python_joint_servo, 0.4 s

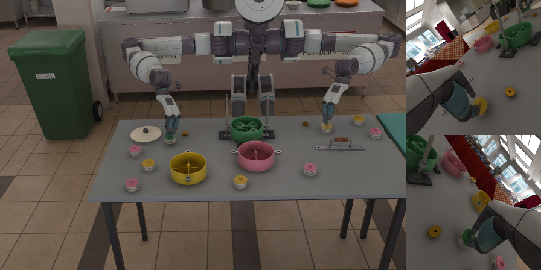R joints 132 83 -95 116 75 -51 4, 705 -437 62, 16 -17 -97, 86 50 5, 1, tips 21 43 153, 24 74 155, 9 55 82. L joints 121 83 -83 131 77 -55 22, 616 297 70, 5 -2 -100, -87 50 -5, 11, tips 22 -36 153, 23 -80 155, 8 -54 93. Torso joints 285. Camera 2251 -185 1001, -85 -6 -53, -4 100 -4
right.servo_j([2.297, 1.456, -1.666, 2.023, 1.315, -0.882, 0.065])
right.gripper.move(0.001)
right.move_thumb(0.021, 0.043, 0.153)
right.move_index(0.024, 0.074, 0.155)
right.move_middle(0.009, 0.055, 0.082)
left.servo_j([2.112, 1.444, -1.445, 2.282, 1.338, -0.953, 0.392])
left.gripper.move(0.011)
left.move_thumb(0.022, -0.036, 0.153)
left.move_index(0.023, -0.080, 0.155)
left.move_middle(0.008, -0.054, 0.093)
torso.move(0.285)

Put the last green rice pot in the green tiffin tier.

right.servo_j([2.425, 1.354, -1.719, 2.052, 1.293, -0.962, 0.203])
right.gripper.move(0.000)
right.move_thumb(0.022, 0.049, 0.152)
right.move_index(0.025, 0.068, 0.154)
left.servo_j([2.132, 1.445, -1.456, 2.282, 1.344, -0.956, 0.391])
torso.move(0.282)
